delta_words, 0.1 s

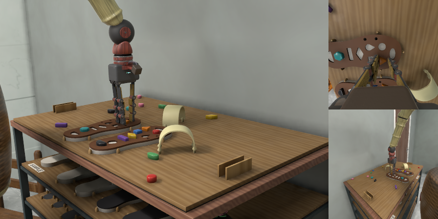R -137 318 1228, 0 100 0, 77 0 63, 30. Base. Camera 369, -1 24 97, 100 3 0

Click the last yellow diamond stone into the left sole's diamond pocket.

R right 1 up 7 tipaway 0 B500500500
